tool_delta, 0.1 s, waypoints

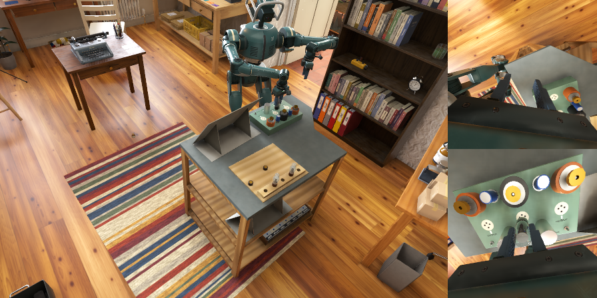R 420 1140 1608, 0 100 1, -80 1 -60, 29. L 634 1074 1860, 1 100 0, 1 0 -100, 47. Base. Camera 1282, 4 70 71, 100 -5 0

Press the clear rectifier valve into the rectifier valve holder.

R500500509500501501493 L500500500500499500500 B500500500
